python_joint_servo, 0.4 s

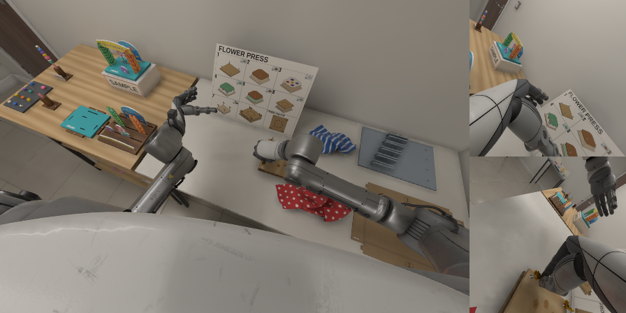R joints 25 36 -63 119 27 -56 -7, 478 -33 70, 26 -5 -97, 18 98 0, 0, tips 17 41 135, 18 55 135, 7 47 72, -11 45 63. L joints -8 21 -23 123 -26 -41 129, 571 214 249, 74 -63 -23, -62 -77 10, 104, tips 9 10 133, 25 -112 135, 6 -113 135, -11 -113 131. Torso joints 856. Base. Camera 117 13 735, 46 9 -88, 19 -98 0
right.servo_j([0.444, 0.629, -1.108, 2.082, 0.472, -0.982, -0.119])
right.gripper.move(0.000)
right.move_thumb(0.017, 0.041, 0.135)
right.move_index(0.018, 0.055, 0.135)
right.move_middle(0.007, 0.047, 0.072)
right.move_ring(-0.011, 0.045, 0.063)
left.servo_j([-0.132, 0.361, -0.405, 2.149, -0.456, -0.716, 2.247])
left.gripper.move(0.104)
left.move_thumb(0.009, 0.010, 0.133)
left.move_index(0.025, -0.112, 0.135)
left.move_middle(0.006, -0.113, 0.135)
left.move_ring(-0.011, -0.113, 0.131)
torso.move(0.856)
base.move(0.000, 0.000, 0.000)

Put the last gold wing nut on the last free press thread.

right.servo_j([0.420, 0.626, -1.108, 2.068, 0.443, -0.944, -0.130])
right.move_thumb(0.018, 0.048, 0.132)
right.move_index(0.018, 0.053, 0.134)
right.move_ring(-0.011, 0.046, 0.063)
